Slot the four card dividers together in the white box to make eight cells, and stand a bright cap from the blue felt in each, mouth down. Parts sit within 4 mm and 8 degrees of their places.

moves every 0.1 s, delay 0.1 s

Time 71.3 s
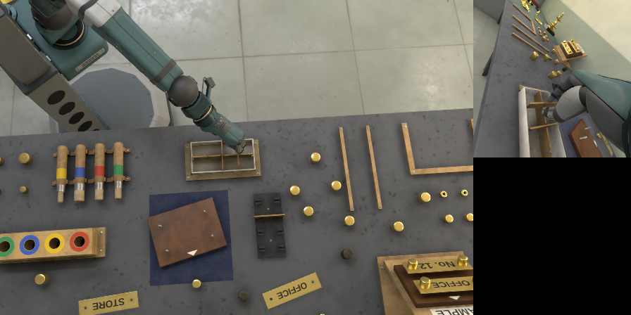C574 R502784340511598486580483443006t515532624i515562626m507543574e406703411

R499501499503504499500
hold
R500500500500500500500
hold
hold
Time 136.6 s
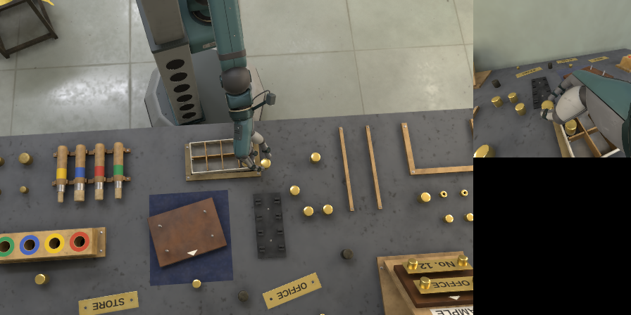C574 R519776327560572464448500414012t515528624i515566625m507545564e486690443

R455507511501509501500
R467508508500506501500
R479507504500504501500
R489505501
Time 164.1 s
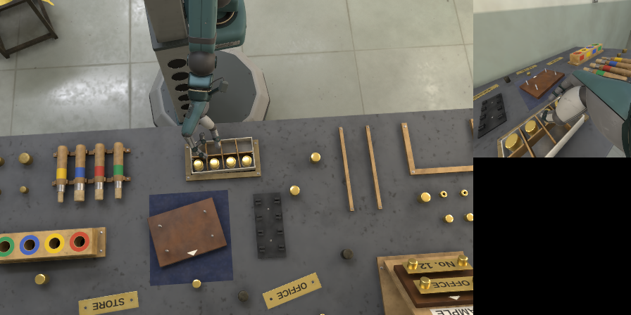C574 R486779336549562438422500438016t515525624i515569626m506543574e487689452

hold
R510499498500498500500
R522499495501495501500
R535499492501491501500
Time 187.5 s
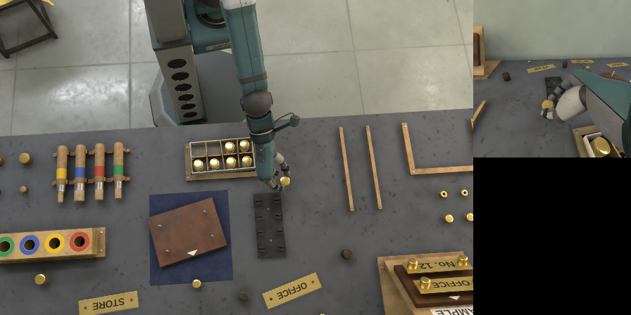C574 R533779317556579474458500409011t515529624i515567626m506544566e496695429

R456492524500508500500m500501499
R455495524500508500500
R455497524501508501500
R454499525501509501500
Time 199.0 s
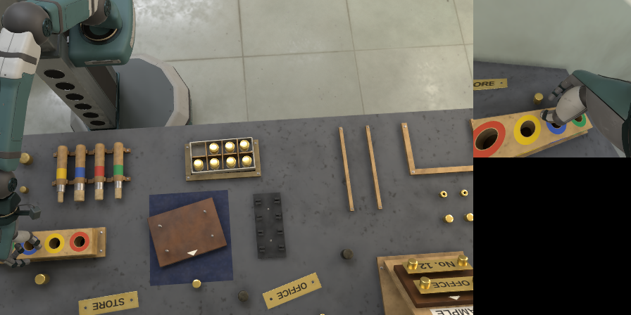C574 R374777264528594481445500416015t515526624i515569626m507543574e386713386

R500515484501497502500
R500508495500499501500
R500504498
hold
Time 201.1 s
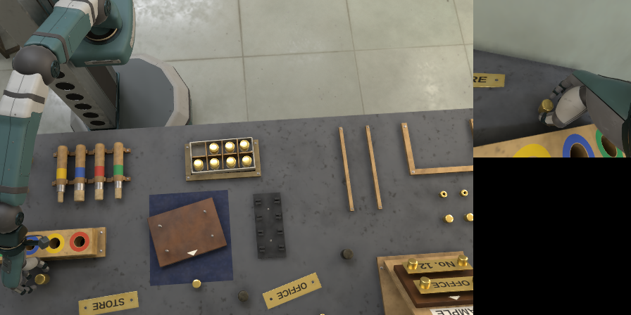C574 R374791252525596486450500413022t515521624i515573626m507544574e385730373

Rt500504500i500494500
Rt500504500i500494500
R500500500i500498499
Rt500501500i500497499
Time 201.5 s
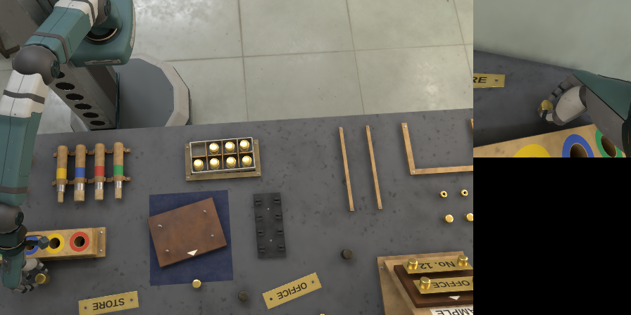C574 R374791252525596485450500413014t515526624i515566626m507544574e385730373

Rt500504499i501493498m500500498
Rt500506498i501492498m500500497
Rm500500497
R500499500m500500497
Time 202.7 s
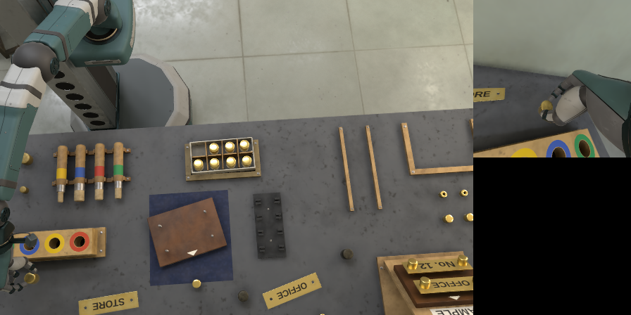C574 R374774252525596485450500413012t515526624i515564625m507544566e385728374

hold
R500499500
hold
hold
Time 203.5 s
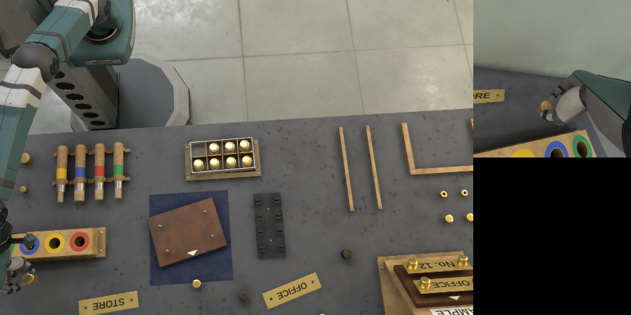C574 R374773251525596486450500413013t515526624i515564625m507545565e385729373

B533500498
B542500497
B549500497
B555500497
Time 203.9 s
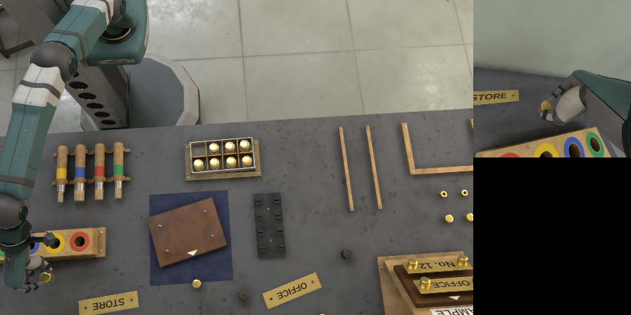C574 R386773252525596485450500413013t515526624i515564625m507545565e399729374

B561500496
B566500495
B569500495
B570500495
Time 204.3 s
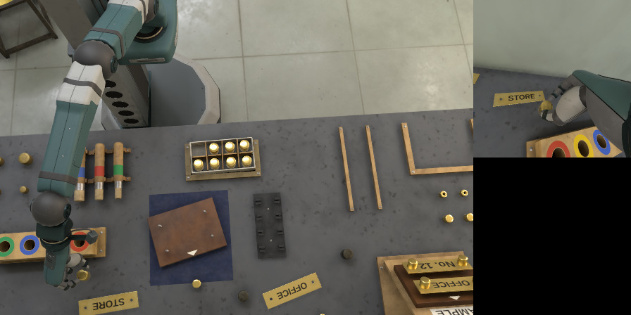C574 R410773254525596485449500414013t515526624i515564625m507545565e423729375

B569500495
B568500496
B565500496
B560500496
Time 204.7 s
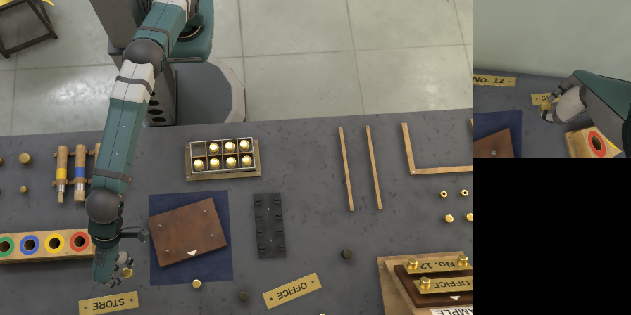C574 R438773255525596485448500415013t515526624i515564625m507545565e452729377

B555500496
B548500497
B540500497
B531500498
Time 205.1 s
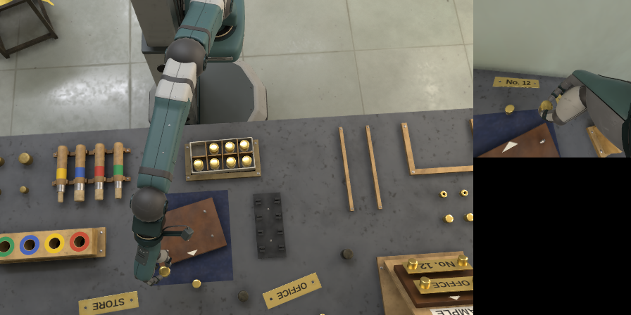C574 R460773256525596485447500415013t515526624i515564625m507545565e476729377

B522500498
B512500499
hold
hold
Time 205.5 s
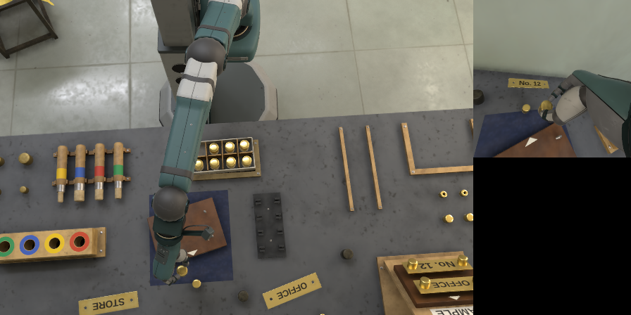C574 R469773256524596484446500416013t515526624i515564625m507545565e485729377

hold
hold
hold
hold
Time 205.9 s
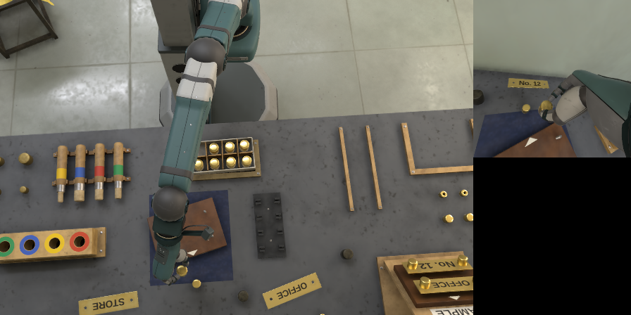C574 R469773256525596484447500416013t515526624i515564625m507545565e485729377

R501499510
R502498521
R503497535500501500500
R503500545
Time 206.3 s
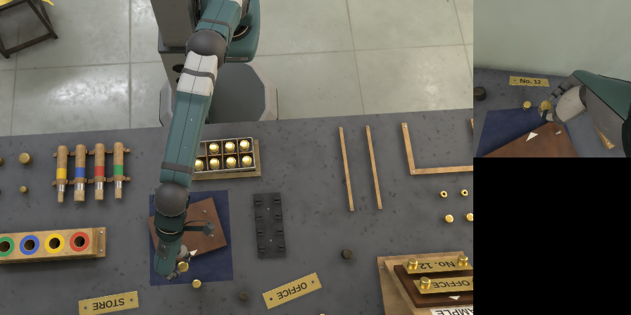C574 R469773260525596484447500415013t515526624i515564625m507545565e486722382

R504501551
R504501552501501500500t501507498i500495499
R504502552
R505503552501501500500
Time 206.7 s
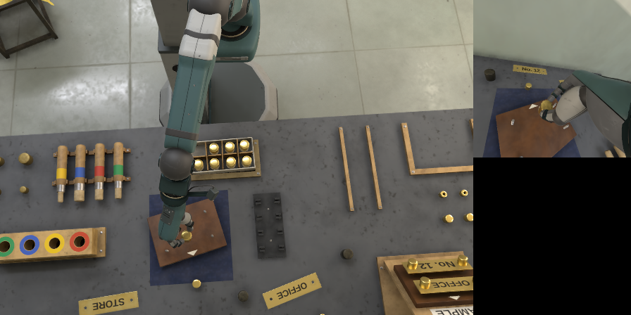C574 R471773280524596483445499416013t515527624i515564625m507545565e489704400

R505503552501501500500
R504503551501501500500
R504503551501501500500
R504503551501502500500
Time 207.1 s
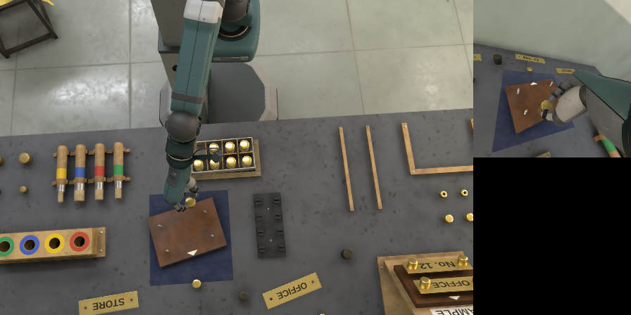C574 R473774303524596483444499417012t515527624i515565625m507545565e492694418

R504504551
R504505551502502500500
R504507550
R504508546501502500500
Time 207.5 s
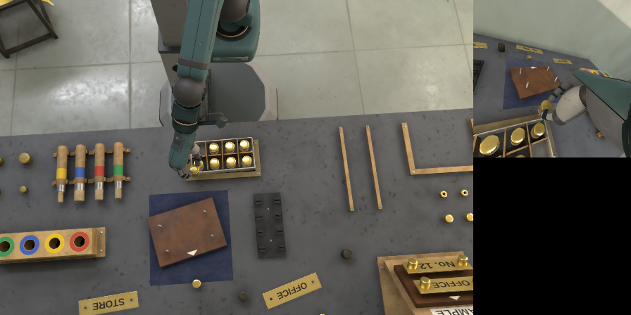C574 R475776325524596482442499419012t515527624i515565625m507545565e496689437

R503508533
R502507520501501500500
R500505509
hold
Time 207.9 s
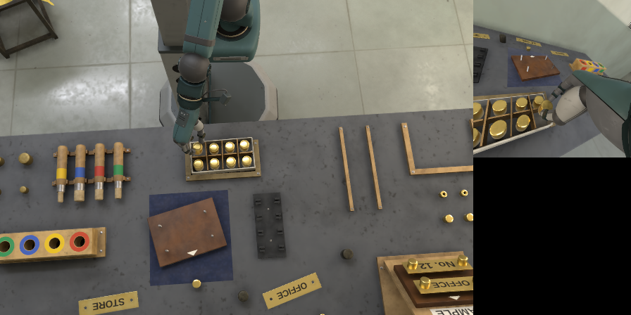C574 R476779340523596482440499420012t515527624i515565625m507545565e499688449

hold
R500500500
hold
hold
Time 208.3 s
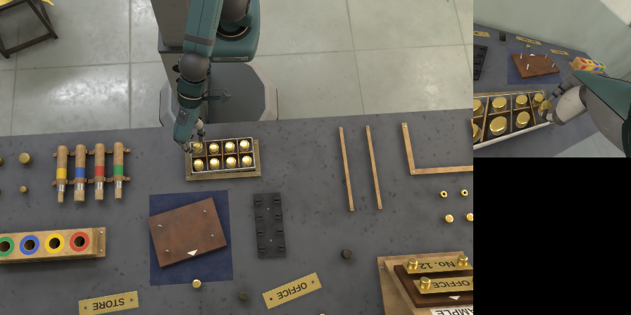C574 R476780340523596482440500420012t515527624i515565625m507545565e499688449

R500507500
R500514500
R500519500
R500519500
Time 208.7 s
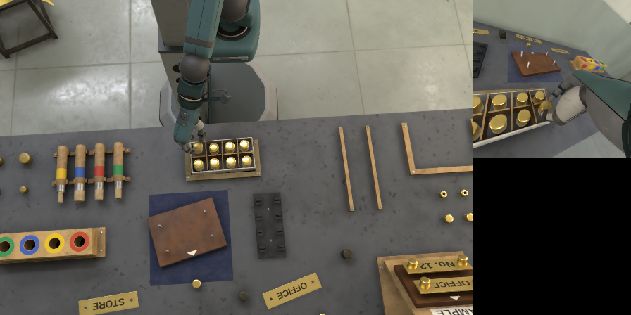C574 R476783341523596483440500420012t515527624i515565625m507545565e499688447

R500515501
R500508500
R500504500
Rt500505499
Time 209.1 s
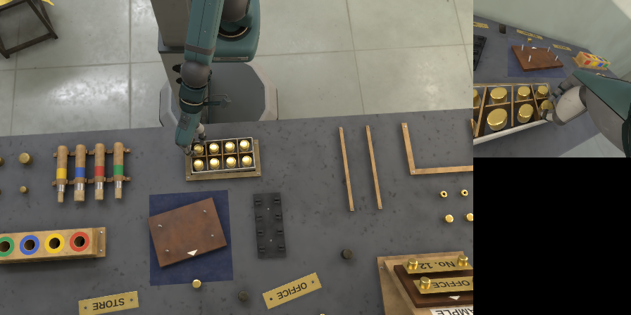C574 R476789341523596482440500420012t515527624i515565625m507545565e498688444

hold
hold
hold
hold
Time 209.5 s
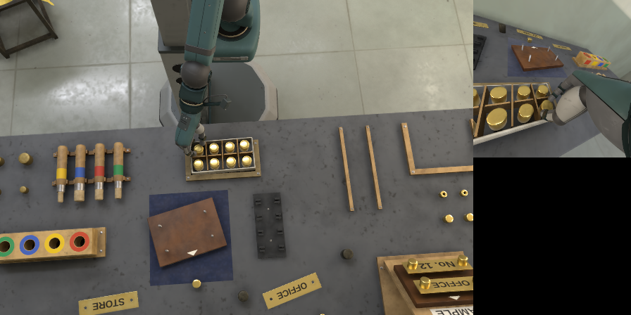C574 R476790341523596482440500420012t515527624i515565625m507545565e498688443

R499492500500501499500t500504499i501495499
R498483500499502499500t500501500i500498500
R493474500498504498500t500499500i500501500
R487469500498507497500t500498500i500502500
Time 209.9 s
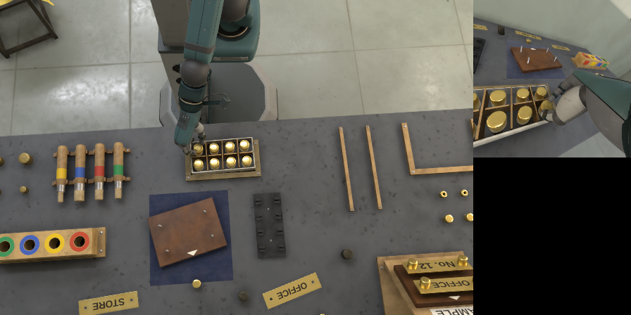C574 R476786341524595482439500421013t515527624i515565625m507545565e498688446

R486475500498507498500t500499500i500505500m500499503
R490485500499504499500t500499501m500499505
R494493500500503499500i500502500m499501504
R497497500m499501504
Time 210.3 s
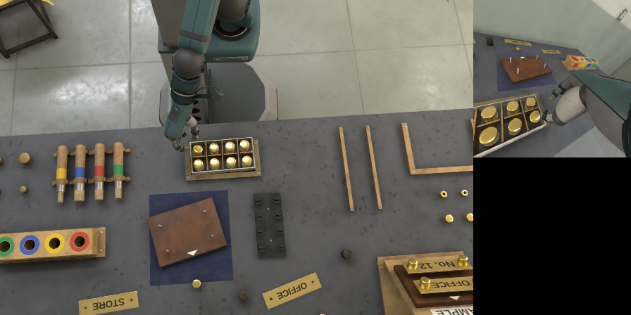C574 R471776340525594477432500426015t515526624i515568625m507544567e500688451

Rm500501503
hold
Rm500500502
hold
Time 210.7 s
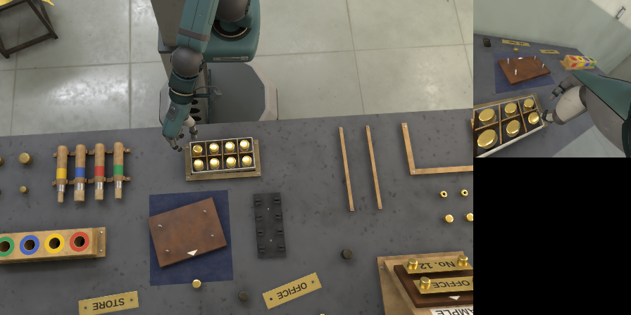C574 R470776340525594477431501427016t515525625i515569625m507545572e500688451

R500501500499500501500t500496500i500504500
R503506500497498502500m500500501
R507512501495497503500
R511519502492496504500m500499501
R513523502490495505500m500499501
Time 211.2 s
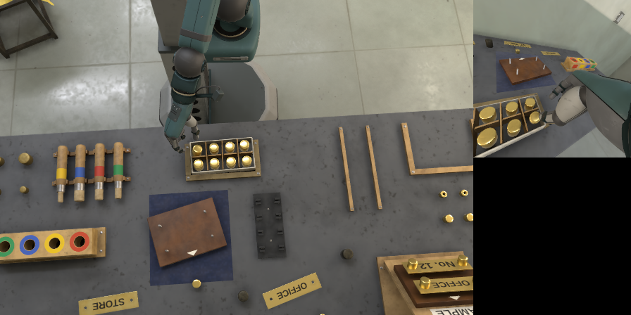C574 R472778340523594474433496426021t515522625i515572625m506545573e500688451

R510521502491496505500
R506514501494498503500
R503507501497499501500
R502504501
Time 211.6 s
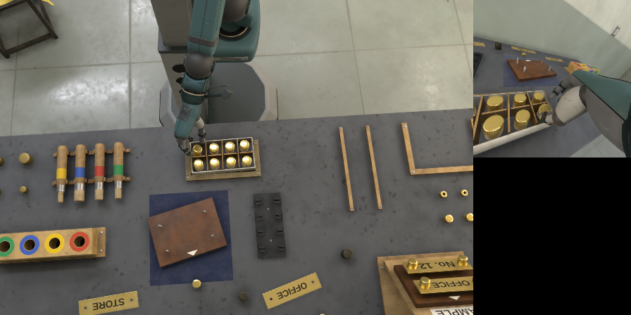C574 R475786341519591463438482424021t515522625i515573625m506544574e499688449

R501502500499500500500
hold
hold
R500499500
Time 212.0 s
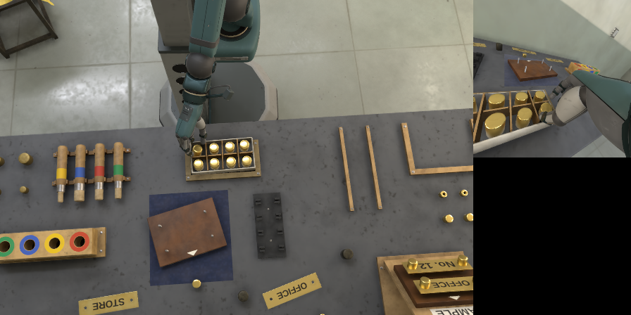C574 R476787341519591462438481424021t515522625i515573625m506544574e499688448

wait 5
R499504499
R499508499
R499508498
R499506499
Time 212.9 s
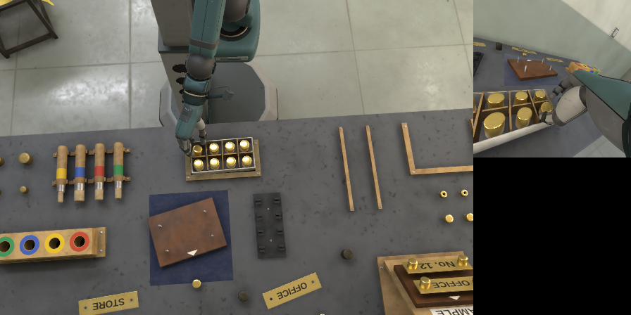C574 R475789341519591462438481424021t515522625i515573625m506544574e499688447

hold
Rt499498500
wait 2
Rt498498500
R500500500t498497500
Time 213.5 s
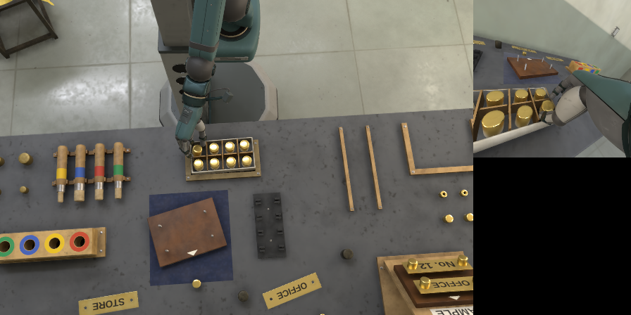C574 R475790340519591462438481424021t516522624i515573625m506544574e498688445

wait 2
Rt498503500i500495500
Rt499504500
Rt499504500i500495500
Rt500504500i500495500
R500500500t500504500i500494500
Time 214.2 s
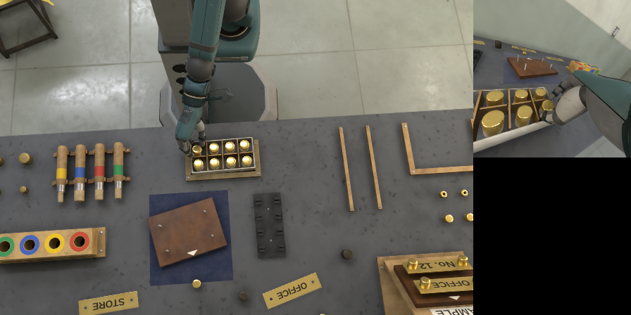C574 R475790340519591462438481424016t515525624i515569626m506544574e498688445

Rt500504500i500494500
Rt500501500i500498499
Rt500503499i501494498
Rt500506498i501491497m500500497
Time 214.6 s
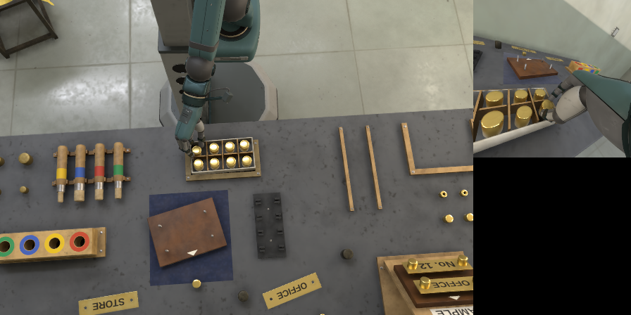C574 R475790340519591462438481424013t515528625i515567626m506544574e498688445

hold
Rm500500497
Rm500500497
Rm500500497
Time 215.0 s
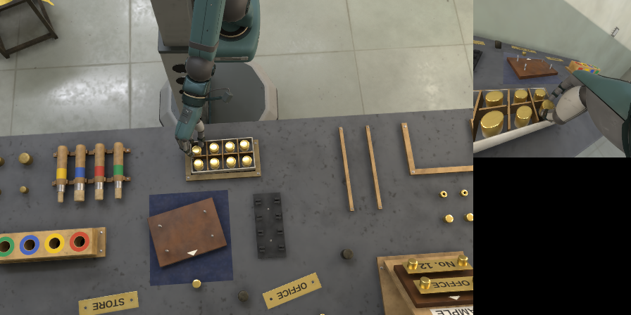C574 R475790340519591462438481424012t515528624i515566625m506544571e498688445

Rm500500497
hold
Rm500500497
hold
hold
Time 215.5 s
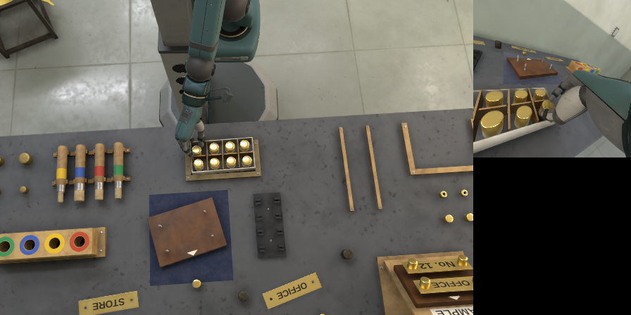C574 R475790340519591462438481424012t515528624i515566625m507544566e498688445

hold
hold
hold
hold
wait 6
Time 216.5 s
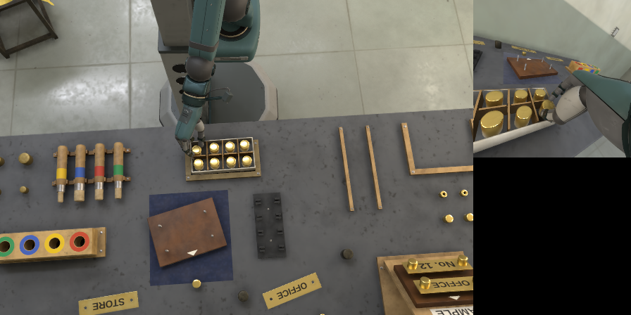C574 R475790340519591462438481424012t515528624i515566625m507544565e498688445

hold
hold
hold
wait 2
R501499500501500499500
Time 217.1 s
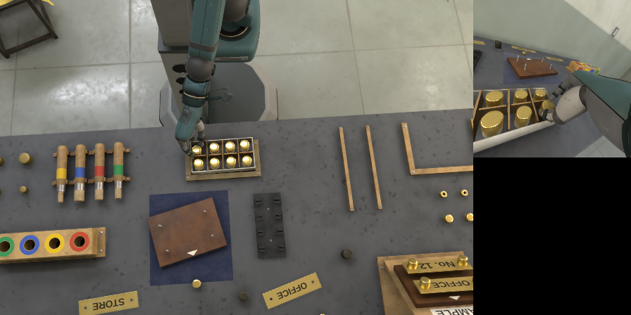C574 R475790340519591462438481424012t515528624i515566625m507544565e498688445

R501498500502500499500
R501498500503501498500
R500498500504502497500
R500499500505502496500
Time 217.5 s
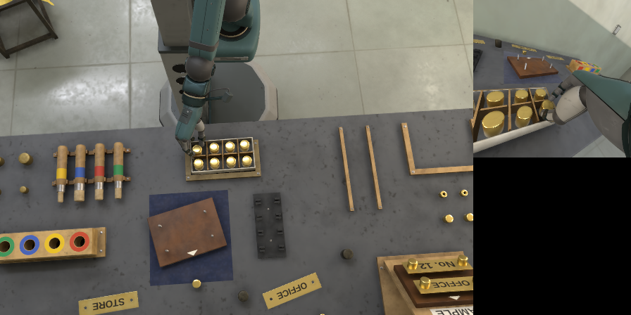C574 R475790340520591464437484424012t515528624i515565625m507544565e498688446

R500500500506503496500
R500500500506503496500
R500500501505502496500
R500500500504502497500
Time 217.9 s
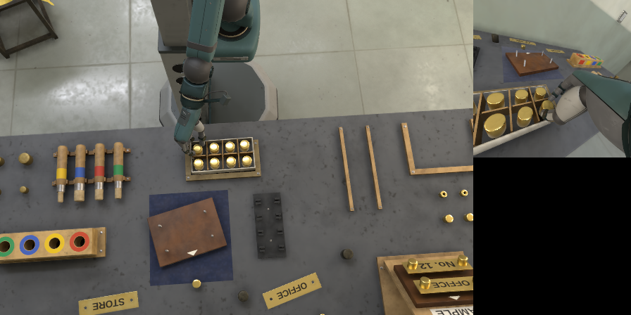C574 R476790341525592471434494425012t515528624i515565625m507544565e498688445

R500501500503502498500
hold
hold
R500499500500500500500
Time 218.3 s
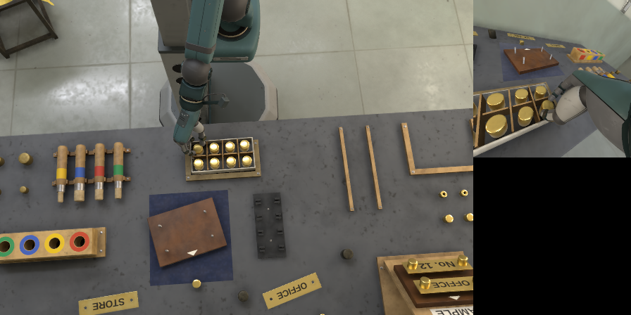C574 R476790341527593474432500427012t515528624i515565625m507544565e498688444

hold
hold
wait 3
R501501501
R501502501
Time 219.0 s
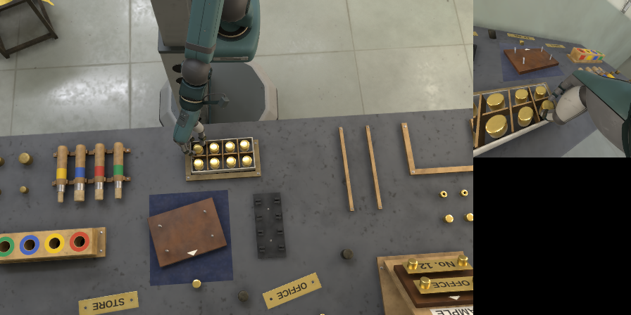C574 R476790341527593474432500427012t515528624i515565625m507544565e498688444

hold
hold
hold
Ri501495499m500501499
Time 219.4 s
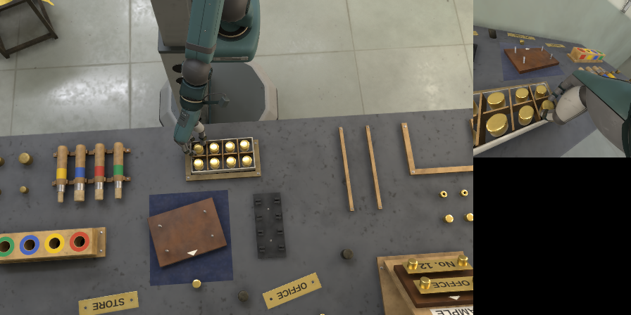C574 R476790341527593474432500427012t515527624i515565625m507544565e498688444

Rt500502500i500498500m500500499
Rt500499500i500501500m500499500
Rt500498500i500501500m500499501
Rt500499500m500500501
hold
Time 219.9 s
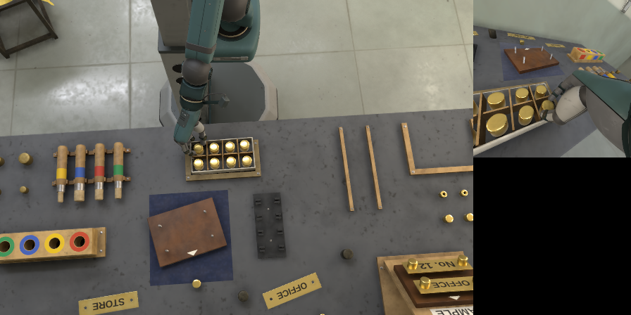C574 R476790341527593474432500427014t515526624i515566625m507543565e498688444

hold
Rt500499500i500502500
hold
hold
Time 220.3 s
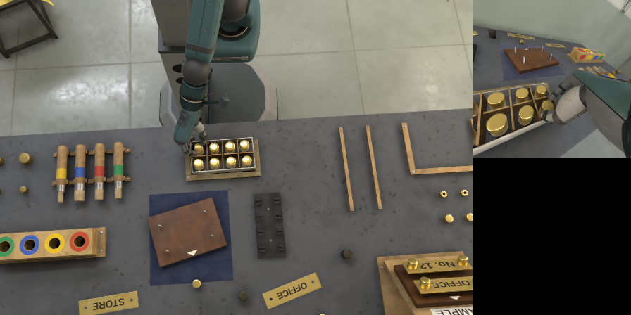C574 R476790341527593474432500427015t515525624i515567625m507544565e498688444

hold
Rt500499500
R500499500
R500498500i500501500
R500495500
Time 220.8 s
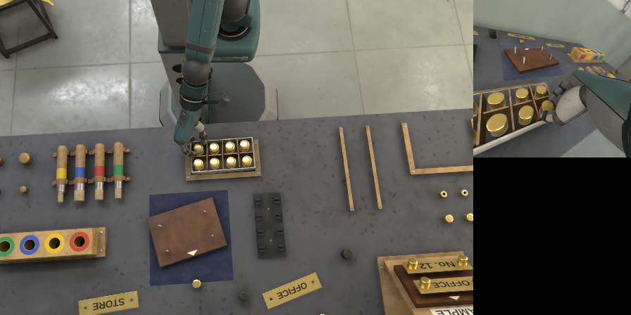C574 R476790341527593474432500427016t515524624i515568625m507544566e498688444

R500491500i500501500m500500503
R499486500i500501500m500500506
R496480500500501500500i500501500m500500506
R491473500500502500500m500500505
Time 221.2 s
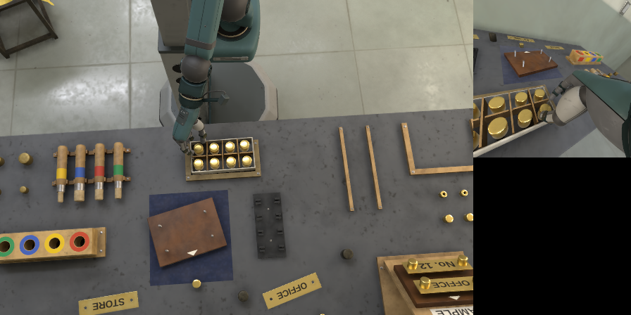C574 R475785341527593474432500427017t515524624i515570625m507543570e499688447

R489473500500503500500
R490480500m500500502
R493489499501502500500
R496495499
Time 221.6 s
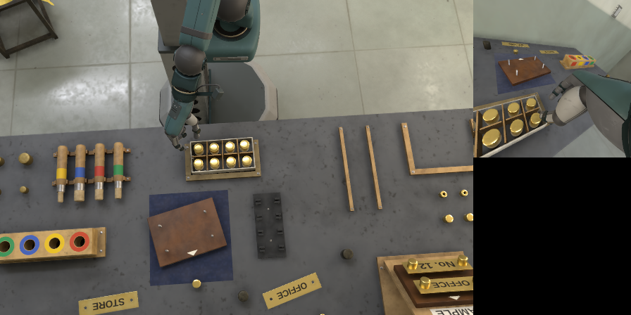C574 R471776341526593473430500429018t515524624i515570625m507543573e500688452

R498498500
hold
hold
hold
R501491502t500489500i500511500
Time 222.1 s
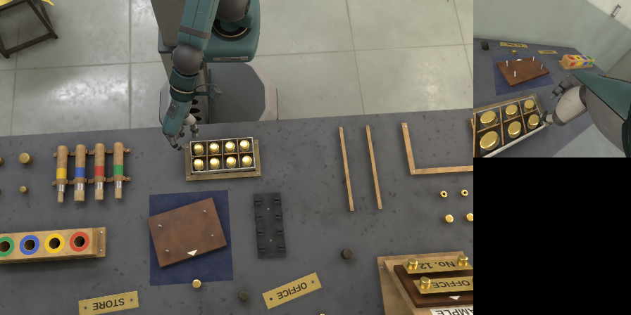C574 R471775341526593474429500430018t515524624i515570625m507543574e501688452

R501481504t500477500i500523500
R502472506t500471500i500527500
R502467507t500479500i500519500
R502472506i500509499
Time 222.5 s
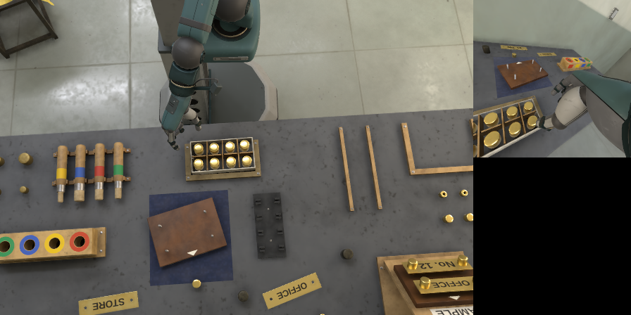C574 R471768343526593474429500430048t515504625i515591626m507543574e502689457

R501481504
R501491502i500501500
R501496501
hold
